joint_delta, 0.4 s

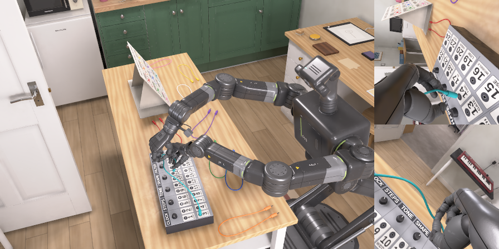R joints 115 20 -93 57 83 -66 29, 718 -120 180, 0 0 -100, 98 18 0, 0, tips 18 41 105, 20 49 106, 7 45 63, -10 43 56, -22 42 51. L joints 104 0 -90 57 92 -41 -50, 669 -152 111, 60 -5 -80, 8 100 0, 15, tips 15 -32 124, 24 -62 125, 6 -62 125, -10 -40 66, -21 -39 60. Torso joints 175. Base. Camera 887 928 1213, -20 -75 -63, -95 31 -6

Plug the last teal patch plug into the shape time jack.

R508497505492505490494500t503520486i504482487m500500501r500500500l501499500 L558529493581497479576501t500500500i500500500m500500500r500500500l500500500 B500500500
